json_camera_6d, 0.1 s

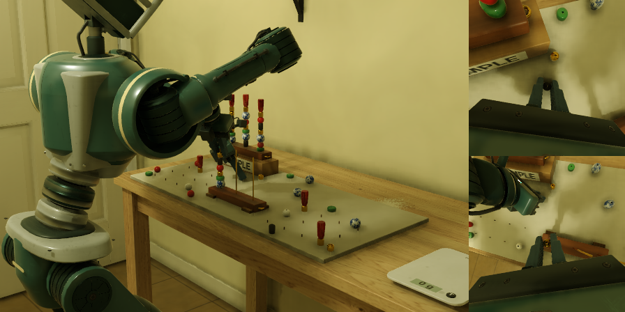R -38 -15 1754, 23 71 66, 91 9 -41, 15. L 21 57 1922, 50 82 30, 15 26 -95, 15. Base. Camera 590, -1 -96 -26
{"right": {"position": [-0.038, -0.015, 1.754], "rotation": [0.356, -0.696, 0.624, 0.906, 0.094, -0.412], "gripper": 0.015}, "left": {"position": [0.021, 0.057, 1.922], "rotation": [0.856, -0.517, -0.009, 0.148, 0.261, -0.954], "gripper": 0.015}, "base": [0.000, 0.000, 0.000]}

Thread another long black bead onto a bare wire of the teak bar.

{"right": {"position": [-0.038, -0.014, 1.754], "rotation": [0.357, -0.694, 0.626, 0.906, 0.095, -0.412], "gripper": 0.042}, "left": {"position": [0.021, 0.057, 1.922], "rotation": [0.856, -0.517, -0.009, 0.148, 0.261, -0.954], "gripper": 0.011}, "base": [0.000, 0.000, 0.000]}
